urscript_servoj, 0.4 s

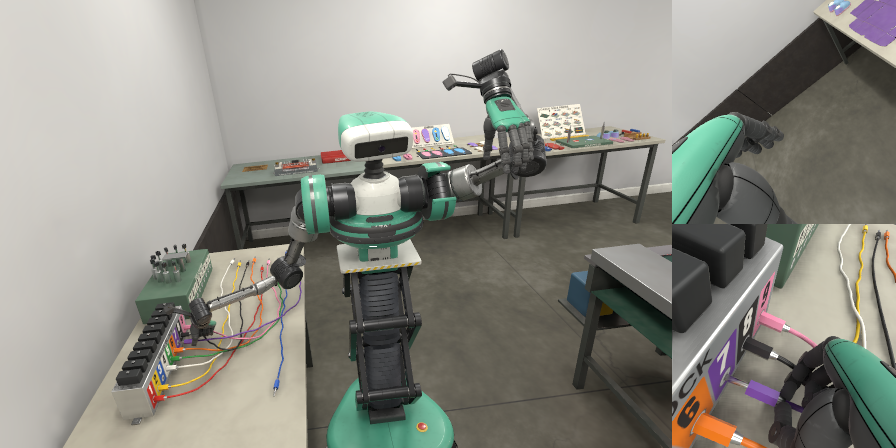R joints -10 19 56 87 -15 -100 129, 87 -685 843, 12 -32 -94, -99 0 -12, 0, tips 18 38 107, 19 54 108, 7 46 62, -10 44 55, -22 42 51. L joints 128 45 -65 87 88 -115 41, 406 223 1500, 0 0 -100, -100 0 0, 96, tips 15 12 123, 21 -106 124, 4 -106 125, -13 -107 122, -28 -104 102. Torso joints 372. Base. Camera 1262 -183 1766, -91 3 -40, 7 99 -9
servoj([-0.1737, 0.3258, 0.9722, 1.5195, -0.2573, -1.7494, 2.2472]) # right
rq_move(255) # right
set_thumb([0.018, 0.038, 0.107]) # right
set_index([0.019, 0.054, 0.108]) # right
set_middle([0.007, 0.046, 0.062]) # right
set_ring([-0.010, 0.044, 0.055]) # right
set_little([-0.022, 0.042, 0.051]) # right
servoj([2.2305, 0.7932, -1.1309, 1.5149, 1.5399, -2.0061, 0.7148]) # left
rq_move(0) # left
set_thumb([0.015, 0.012, 0.123]) # left
set_index([0.021, -0.106, 0.124]) # left
set_middle([0.004, -0.106, 0.125]) # left
set_ring([-0.013, -0.107, 0.122]) # left
set_little([-0.028, -0.104, 0.102]) # left
set_torso([0.372])
set_base([0.000, 0.000, 0.0000])

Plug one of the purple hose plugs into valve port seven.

servoj([-0.1665, 0.3385, 0.9736, 1.5052, -0.2557, -1.7469, 2.2426]) # right
rq_move(254) # right
set_thumb([0.021, 0.060, 0.091]) # right
set_index([0.024, 0.033, 0.092]) # right
set_middle([0.007, 0.045, 0.062]) # right
set_ring([-0.011, 0.043, 0.056]) # right
set_little([-0.021, 0.042, 0.051]) # right
servoj([2.2308, 0.7918, -1.1312, 1.5144, 1.5397, -2.0063, 0.7154]) # left
set_base([0.000, 0.000, -0.0003])
